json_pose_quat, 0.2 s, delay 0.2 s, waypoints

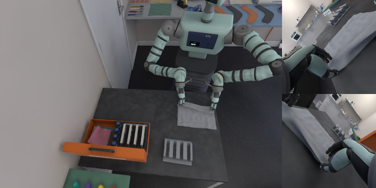R 455 -41 33, 12 4 -99, 95 27 13, 33, tips 13 16 105, 18 62 105, 4 62 105. L 434 161 33, 12 2 -99, -98 -12 -13, 33, tips 13 -16 105, 18 -62 106, 3 -62 105. Base. Camera 1118 -35 1010, -54 -25 -80, -32 94 -8
{"right": {"position": [0.455, -0.041, 0.033], "rotation": [0.035, 0.602, 0.796, 0.053], "gripper": 0.033, "thumb": [0.013, 0.016, 0.105], "index": [0.018, 0.062, 0.105], "middle": [0.004, 0.062, 0.105]}, "left": {"position": [0.434, 0.161, 0.033], "rotation": [0.048, -0.747, 0.662, -0.041], "gripper": 0.033, "thumb": [0.013, -0.016, 0.105], "index": [0.018, -0.062, 0.106], "middle": [0.003, -0.062, 0.105]}, "base": [0.000, 0.000, 0.000]}

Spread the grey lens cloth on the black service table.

{"right": {"position": [0.454, -0.041, 0.040], "rotation": [0.029, 0.602, 0.797, 0.044], "thumb": [0.013, 0.016, 0.104], "index": [0.018, 0.061, 0.105]}, "left": {"position": [0.432, 0.161, 0.041], "rotation": [0.040, -0.748, 0.662, -0.035], "gripper": 0.032, "thumb": [0.012, -0.017, 0.105]}}
